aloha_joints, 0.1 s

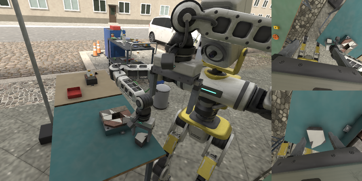R joints 84 55 -96 132 -100 85 62, 317 -181 47, 0 -1 -100, 27 -96 1, 73. L joints 138 2 -106 67 139 -98 61, 403 -26 373, 0 0 -100, 0 -100 0, 110. Torso joints 355. Base. Camera 721 123 582, -66 -58 -48, -68 73 5
[2.404, 0.041, -1.853, 1.168, 2.419, -1.715, 1.069, 1.00, 1.468, 0.961, -1.675, 2.301, -1.743, 1.479, 1.077, 0.67, 0.355, 0.000, 0.000, 0.000]

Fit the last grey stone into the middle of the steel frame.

[2.404, 0.041, -1.853, 1.168, 2.419, -1.715, 1.069, 1.00, 1.468, 0.961, -1.675, 2.301, -1.743, 1.479, 1.077, 0.30, 0.355, 0.000, 0.000, 0.000]
